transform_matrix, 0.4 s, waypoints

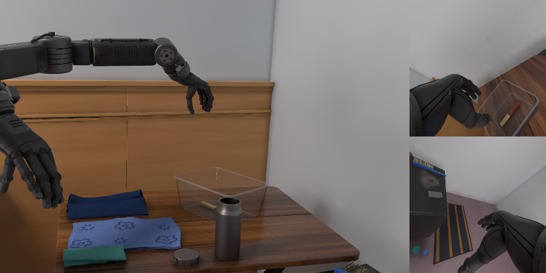R 406 65 867, 0 0 -100, 100 0 0, 81, tips 13 -10 103, 18 89 104, 3 90 105, -11 90 102, -24 88 86. L 367 811 894, 6 11 -99, -59 -80 -12, 40, tips 13 -13 104, 18 -65 106, 3 -66 105, -10 -66 102, -23 -68 92. Camera 877 -448 1098, -36 91 -21, 93 37 5
right matrix: 0.001 1.000 -0.002 0.406 1.000 -0.001 -0.001 0.065 -0.001 -0.002 -1.000 0.867; gripper: 0.081; thumb: 0.013 -0.010 0.103; index: 0.018 0.089 0.104; middle: 0.003 0.090 0.105; ring: -0.011 0.090 0.102; little: -0.024 0.088 0.086
left matrix: 0.807 -0.588 0.061 0.367 -0.591 -0.800 0.106 0.811 -0.013 -0.122 -0.992 0.894; gripper: 0.040; thumb: 0.013 -0.013 0.104; index: 0.018 -0.065 0.106; middle: 0.003 -0.066 0.105; ring: -0.010 -0.066 0.102; little: -0.023 -0.068 0.092

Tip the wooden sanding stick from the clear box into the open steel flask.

right matrix: 0.001 1.000 -0.002 0.406 1.000 -0.001 0.000 0.065 0.000 -0.002 -1.000 0.817
left matrix: 0.805 -0.591 0.057 0.367 -0.594 -0.798 0.100 0.811 -0.013 -0.115 -0.993 0.844; index: 0.018 -0.065 0.105; middle: 0.003 -0.065 0.105; ring: -0.010 -0.067 0.102
